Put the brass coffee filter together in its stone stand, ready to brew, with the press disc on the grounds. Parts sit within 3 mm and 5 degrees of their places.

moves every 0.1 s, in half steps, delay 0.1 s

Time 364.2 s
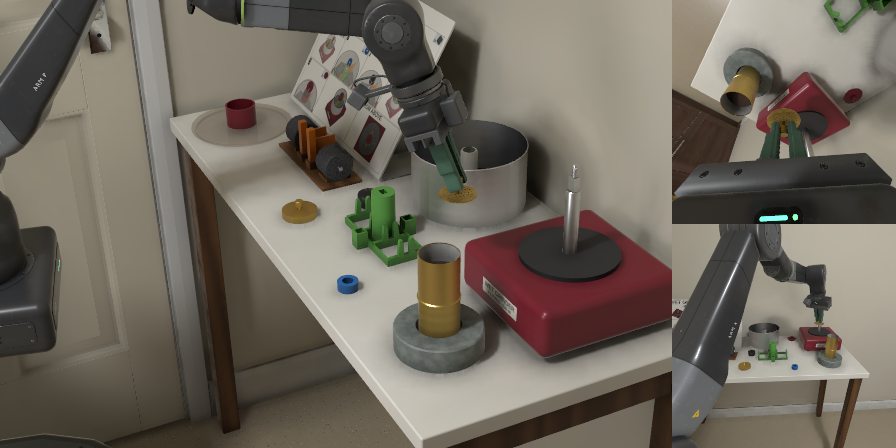C529 R530673579534593489531499595011e424597612

R468528430499502502500
R478528454
R488524478
R494514494
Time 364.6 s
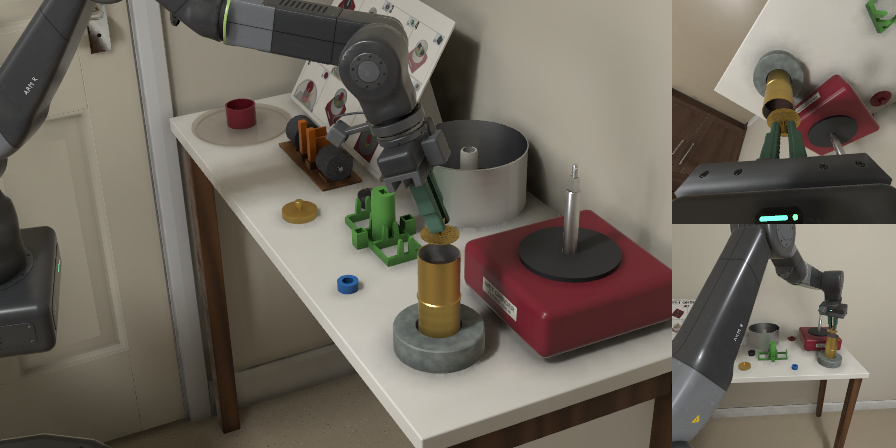C529 R523680563534594489532500595011e422597605

hold
hold
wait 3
R498498503
hold
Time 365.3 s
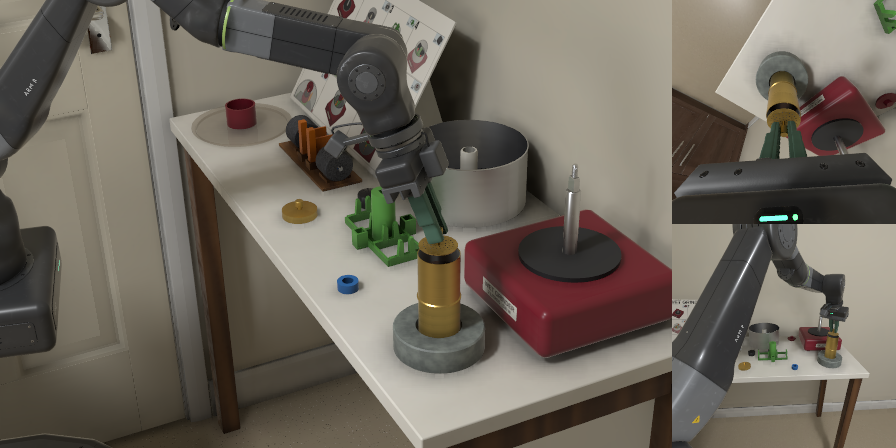C529 R523681563533594489532500595011e422597604

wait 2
R499498502
R499504502
R500508500
R500508500
